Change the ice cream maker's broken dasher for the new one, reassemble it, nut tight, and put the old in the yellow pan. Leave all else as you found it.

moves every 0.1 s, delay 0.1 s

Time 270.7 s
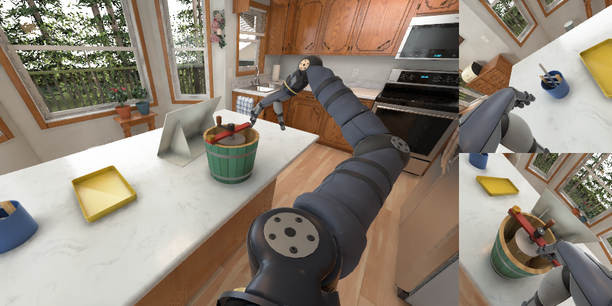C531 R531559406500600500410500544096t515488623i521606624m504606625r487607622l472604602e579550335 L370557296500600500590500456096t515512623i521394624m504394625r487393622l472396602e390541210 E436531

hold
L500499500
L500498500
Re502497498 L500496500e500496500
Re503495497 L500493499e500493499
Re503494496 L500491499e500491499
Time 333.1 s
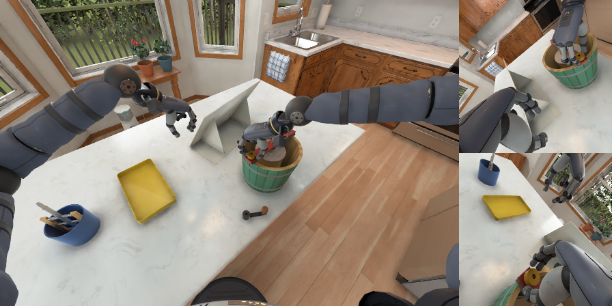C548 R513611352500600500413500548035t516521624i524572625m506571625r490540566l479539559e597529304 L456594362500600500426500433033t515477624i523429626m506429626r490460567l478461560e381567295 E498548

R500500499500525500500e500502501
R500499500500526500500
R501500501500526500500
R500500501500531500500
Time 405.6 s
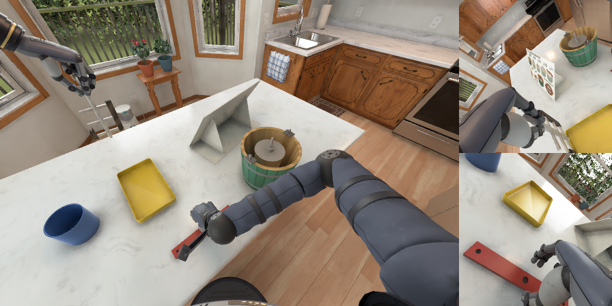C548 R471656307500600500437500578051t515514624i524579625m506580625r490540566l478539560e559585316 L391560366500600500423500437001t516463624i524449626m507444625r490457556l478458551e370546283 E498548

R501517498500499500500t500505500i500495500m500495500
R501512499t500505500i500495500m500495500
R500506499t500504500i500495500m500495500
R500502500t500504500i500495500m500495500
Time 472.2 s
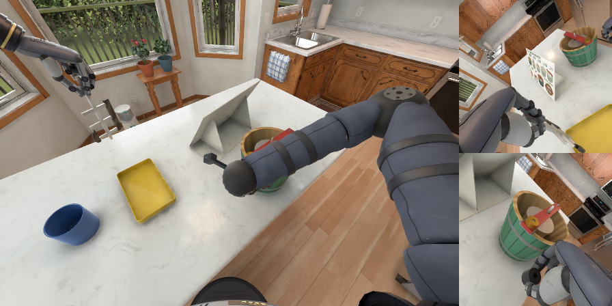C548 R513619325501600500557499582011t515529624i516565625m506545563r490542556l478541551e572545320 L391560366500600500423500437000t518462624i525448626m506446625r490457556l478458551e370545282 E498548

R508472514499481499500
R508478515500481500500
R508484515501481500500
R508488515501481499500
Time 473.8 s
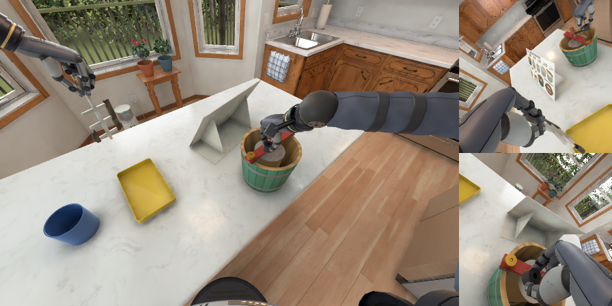C548 R526599351504600503453499588011t515529624i516565625m506545563r490543556l478542551e610538296 L391560366500600500423500437000t518462624i525448626m506446625r490457556l478458551e370545282 E498548

R508498514501481500500e502499497
R508498515501481500500t503519495e501501499
R508498515501481500500
R508499514501481499500
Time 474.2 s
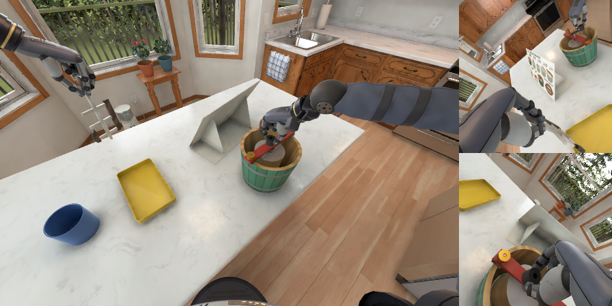C548 R529598358502600505427498569011t515529624i516565625m506545563r490543556l478542551e611539294 L391560366500600500423500437000t518462624i525448626m506446625r490457556l478458551e370545282 E498548

R508498515501481500500
R508499515501481500500
R508500514501482500500
R506499511501484500500
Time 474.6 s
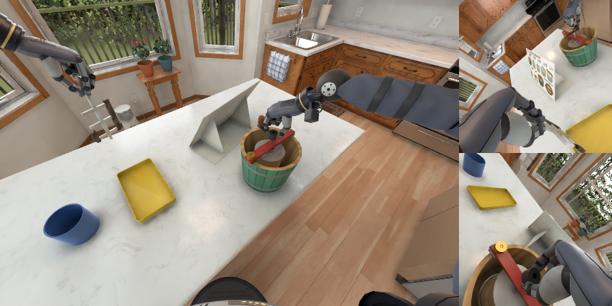C548 R533597365501600507411498546011t516529624i516565625m506545563r490543556l478542551e610543297 L391560366500600500423500437000t518462624i525448626m506446625r490457556l478458551e370545282 E498548

R505499508501488500500
R503499506501492500500
R501499502501496500500
hold
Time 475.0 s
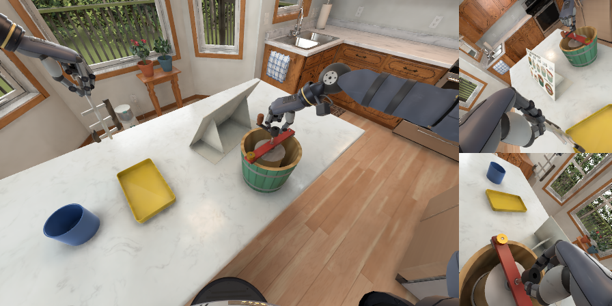C548 R535597369500600508405497530011t516529624i516565625m506545563r490543556l478542551e608546299 L391560366500600500423500437000t518462624i525448626m506446625r490457556l478458551e370545282 E498548

hold
hold
R500504500
R500509500501500500500
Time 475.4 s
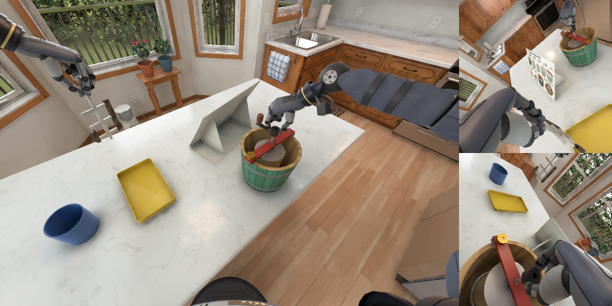C548 R535597369499600508404497527011t516529624i516565625m506545563r490543556l478542551e608546300 L391560366500600500423500437000t518462624i525448626m506446625r490457556l478458551e370545282 E498548

R500512499
R500511499e500500500
R500509499e500500500
R500507499
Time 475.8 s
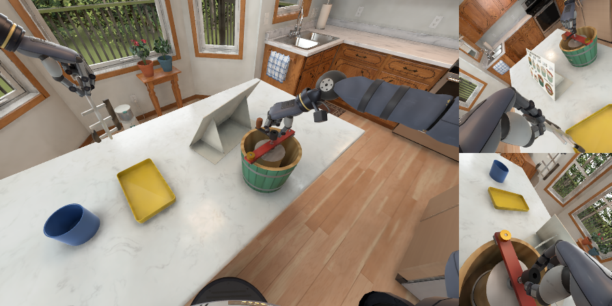C548 R535602369500600509404497527011t516529624i516565625m506545563r490543556l478542551e608548299 L391560366500600500423500437000t518462624i525448626m506446625r490457556l478458551e370545282 E498548

hold
R500501500
hold
hold
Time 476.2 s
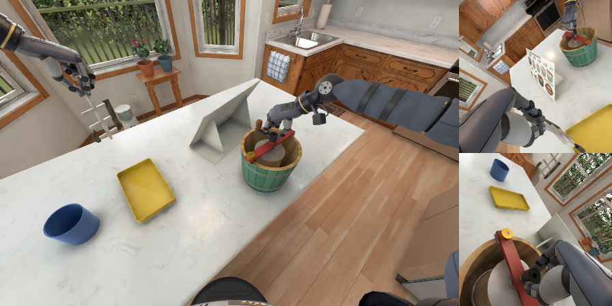C548 R535604369500600509404497527011t516529624i516565625m506545563r490543556l478542551e608548300 L391560366500600500423500437000t518462624i525448626m506446625r490457556l478458551e370545282 E498548

R500505500
R500510499
R500511499
R500509500
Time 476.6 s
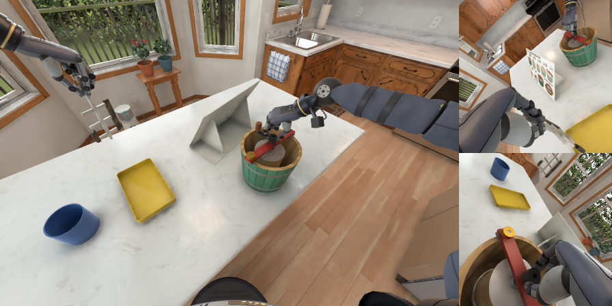C548 R535606369500600509404497527011t516529624i516565625m506545563r490543556l478542551e608550300 L391560366500600500423500437000t518462624i525448626m506446625r490457556l478458551e370545282 E498548

hold
hold
hold
hold
hold
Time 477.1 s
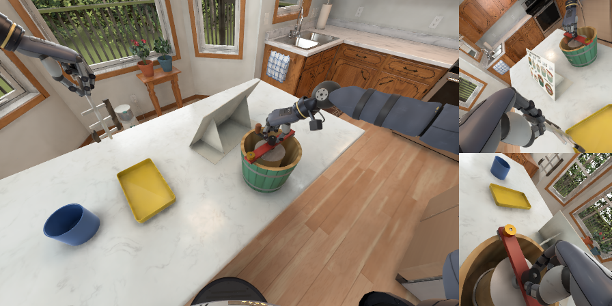C548 R535609369500600509404497527011t516529624i516565625m506545563r490543556l478542551e608551300 L391560366500600500423500437000t518462624i525448626m506446625r490457556l478458551e370545282 E498548

R501500499t501510497i501490497 L500504499
Rt501500500i500499500 L500511499501500501500
R500495500t500498500i500501500 L500520499502500501500
R500489500t500497500i500502500 L500527499502500502500
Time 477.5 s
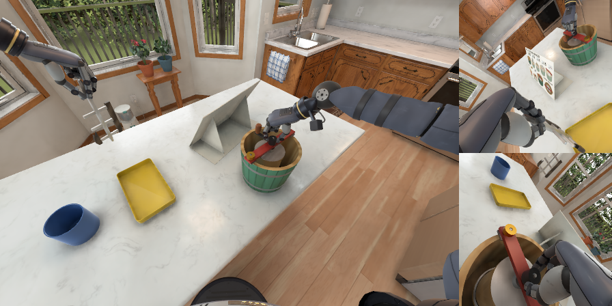C548 R535609369500600509404497527012t516528624i516566625m506545563r490543556l478542551e608551300 L391562366499600500423500437000t518462624i525448626m506446625r490457556l478458551e369546281 E498548

R500481499t500497500i501503500 L500537498503500502500
R502475496499501500500t500492500i500508500m500499503r500499502l500499501 L500545497504500502500
R507469490498500500500t499488500i499512500m500499506r500496504l501498505e506484492 L499550497504500503500
R512467484496500500500r500499505l500499504 L499551497504500503500
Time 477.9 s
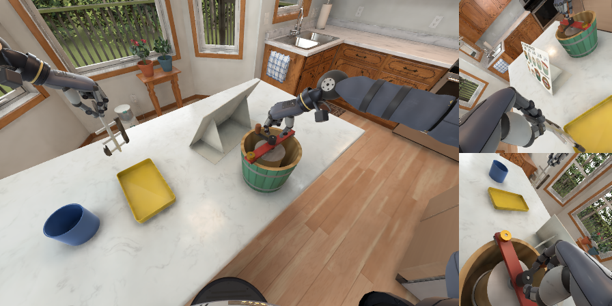C548 R535600368500600508404497528021t516522625i516572625m506544564r490543557l478541551e609548299 L391581365496600505423500437000t518462624i525449626m506446625r490457556l478458551e365553276 E498548

R517467480495500500500m500500506r500499503l501498504 L500550497504500503500e493512484
R518470479495500499500m500500506r500501504l500499504 L501547497504500503500
R514477483496500499500l501499504 L501540498504501503500
R509486489497500500500r500501503 L501533498503501502500
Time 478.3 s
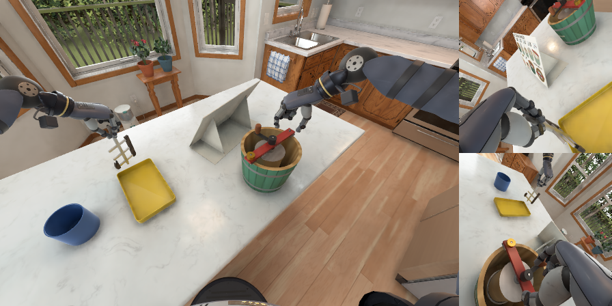C548 R541588361500600503404499528033t515514624i515580625m506544571r490541561l478539556e614542293 L391600365492599510423500437000t518462624i525449626m506446625r490457556l478458551e363559270 E498548

R504494495r500500502 L499523499502500501500
R502498499l500500501 L499515500
Rr500499501 L500507500501500501500
Rr500499501
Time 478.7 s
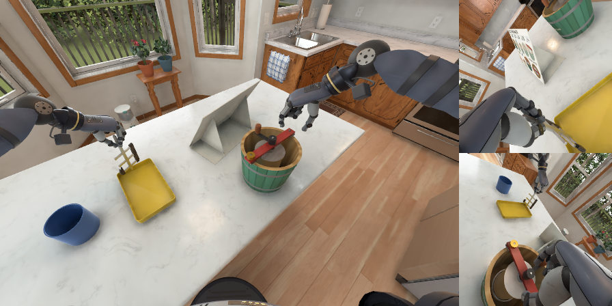C548 R544584357500600500404500528033t515513624i515580625m506544574r490541565l479539559e615541291 L391611364490599513422500437000t518462624i525449626m506446625r490457556l478458551e362563267 E498548

hold
Rr500499501
hold
hold
L501513500
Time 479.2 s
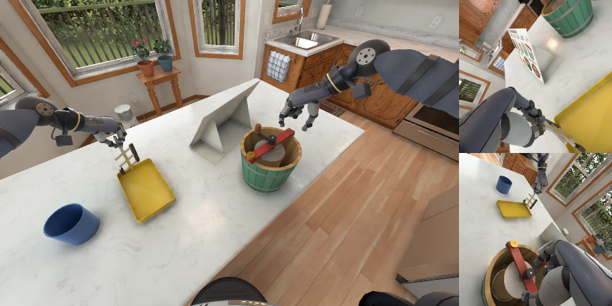C548 R544584357500600500404500528033t515513624i515580625m506544574r490540566l479539559e615541291 L391611364489598514422500437000t518462624i525449626m506446625r490457556l478458551e362563267 E498548

L501525499500499500500
L501525499
L501517499
L504510495502500502500
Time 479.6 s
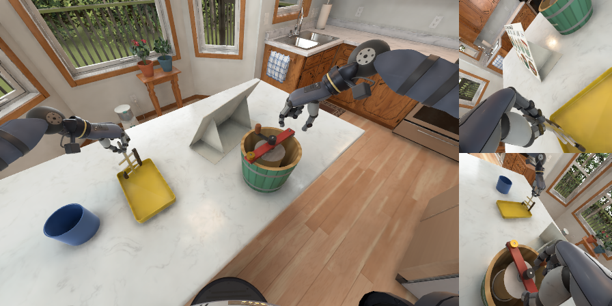C548 R544584357500600500404500528033t515513624i515580625m506544574r490540566l479539559e615541291 L391618364489598513423500436000t518462624i525449626m506446625r490457556l478458551e362565267 E498548

L508505490505500504500
L513504483508500506500
L518508477510500508500
L521513473512500510500
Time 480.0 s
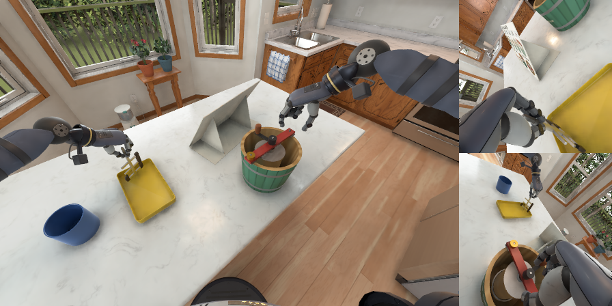C548 R544584357500600500404500528033t515513624i515580625m506544574r490540566l479539559e615541291 L394623360483597520423500436000t518462624i525449626m506446625r490457556l478458551e360565262 E498548

L522518472512500511500
L521521474512500510500
L519523477512500509500m500508496
L517526479511500509500
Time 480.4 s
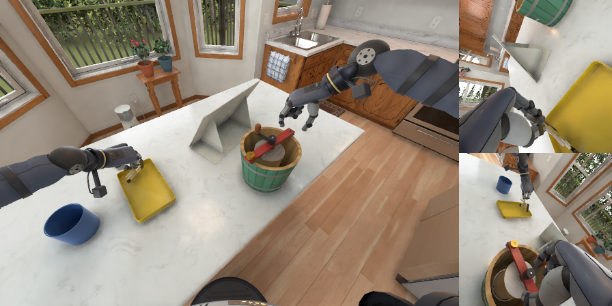C548 R544584358500600500404500528033t515513624i515580625m506544574r490540566l479539559e615541291 L403629350469588537423500436000t518462624i525449626m506446625r490457556l478458551e357564253 E498548

L515528480511500510500e503522493
L514531482511500509500
L513534483509500507500
L511535487505499504500
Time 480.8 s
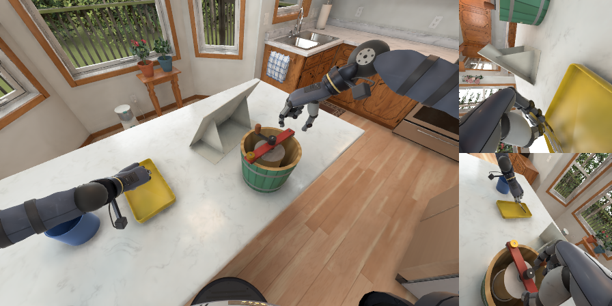C548 R544584357500600500404500528033t515513624i515580625m506544574r490540566l479539559e615542291 L410640341458575551422500437001t516463624i525449626m506444625r490457556l478458551e358572250 E498548

L508535490502499502500t501488496i498504499m499510495
L505531493
L503527495
L502521497t502486495i498507497m500508496
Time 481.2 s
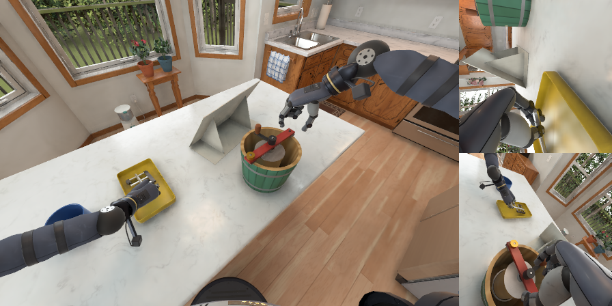C548 R544584357500600500404500528033t515513624i515580625m506544574r490540566l479539559e615542291 L414654337455570555423500436003t515464624i525447626m506445625r490457556l478458551e362582250 E498548

L501515498
L501509499
hold
hold
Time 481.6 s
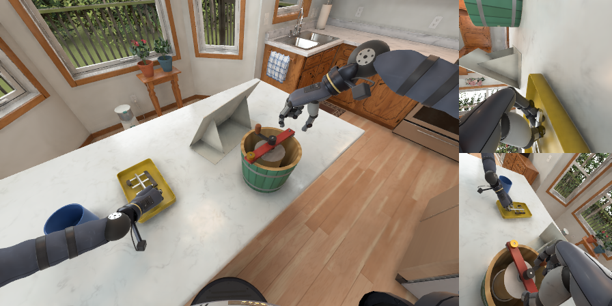C548 R544584357500600500404500528033t515513624i515580625m506544574r490540566l479539559e615542291 L414661336455570555423500436004t516465625i525447626m507446624r490457556l478458551e363587250 E498548

Lt503484495m499506498
hold
Lt501492498i499503499m500503499
Lt499500500i500501500m501500500
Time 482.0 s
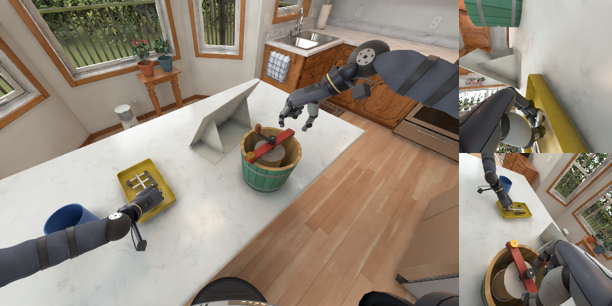C548 R544584357500600500404500528033t515513624i515580625m506544574r490540566l479539559e615542291 L414661336455570555423500436004t517466625i524447626m506446624r490457556l478458551e363587250 E498548

L500497500t500501500i500498500m501498500
L500491500t500502500i500497500m500497500
L499483500499500499500t500503500i500496500m500496500
L499475499497500498500t499507499i500488500m500491500r500501502l500501501
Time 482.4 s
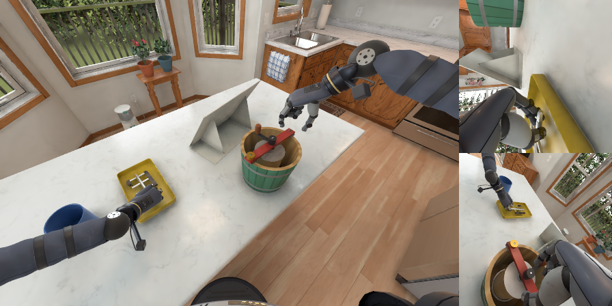C548 R544584357500600500404500528033t515513624i515580625m506544574r490540566l479539559e615542291 L414660336455571555423500436008t516468625i525445626m507445624r490457556l478458551e363586249 E498548

L497473497494500495500t499514499i501478499m500484501r500500504l501503503
L495476495490500492500t499518499i499478499m500479501r500501504l500501504
L494480493487500489500t500512500r500503504l501501503
L494483493485500488500t500506500r500502504l501501506
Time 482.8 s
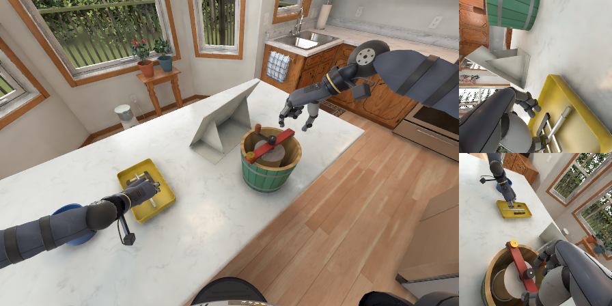C548 R544584357500600500404500528033t515513624i515580625m506544574r490540566l479539559e615542291 L413648334462580546423500436045t515484624i524422625m507425625r490458560l478460554e359576249 E498548

L494484493485500488500m499497500r500502504
L494485493485500488500r500500502
L494487493485500488500r500500502
L494487493485500487500
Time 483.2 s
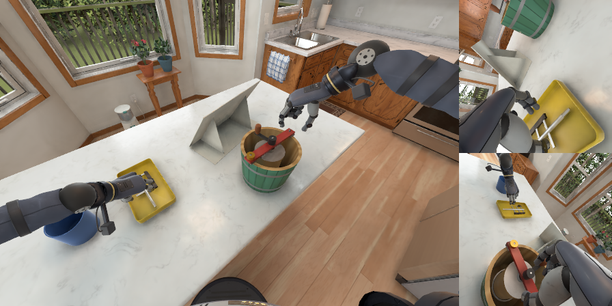C548 R544584357500600500404500528033t515513624i515580625m506544574r490540566l479539559e615542291 L411643331475592530423500437052t515487624i524419625m506420625r490460564l479461559e357566246 E498548

L494488493485500487500r500500502
L494489494485499488500
L496490495488500490500
L498493496491500493500
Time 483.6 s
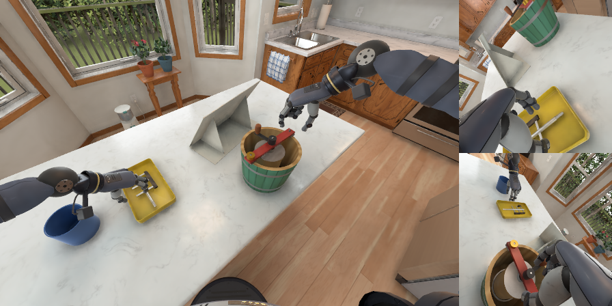C548 R544584357500600500404500528033t515513624i515580625m506544574r490540566l479539559e615542291 L409637327494600506423500436052t515487624i524419625m506420625r490460566l479461559e356562245 E498548

R500500500 L499496497495500495500
L500498498498500498500
hold
L500500500
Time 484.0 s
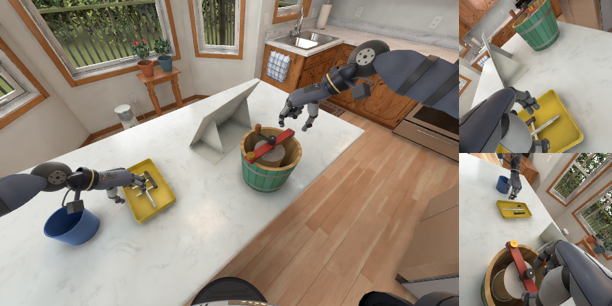C548 R544584358500600500404500528033t515513624i515580625m506544574r490540566l479539559e615542291 L409636325500600500423500436052t515487624i524419625m506420625r490460566l479461559e356561245 E498548

hold
hold
hold
hold
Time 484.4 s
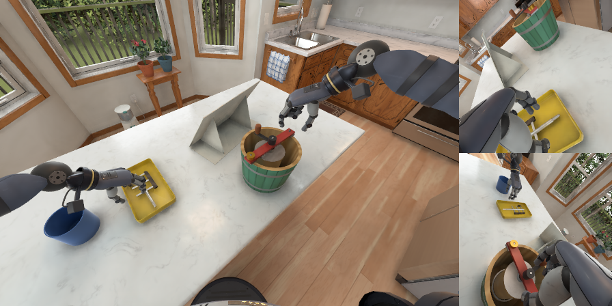C548 R544584358500600500404500528033t515513624i515580625m506544574r490540566l479539559e615542291 L409636326500600500423500436052t515487624i524419625m506420625r490460566l479461559e356561245 E498548

hold
hold
hold
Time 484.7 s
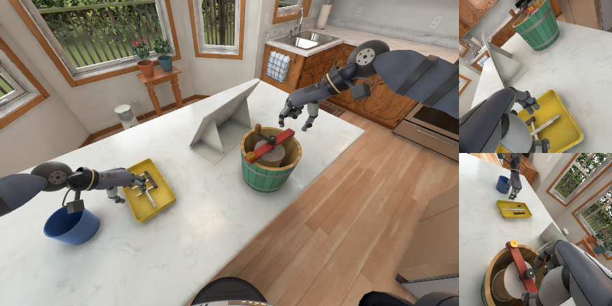C548 R544584358500600500404500528033t515513624i515580625m506544574r490540566l479539559e615542291 L409636326500600500423500436052t515487624i524419625m506420625r490460566l479461559e356561245 E498548

hold
hold
hold
hold
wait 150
done
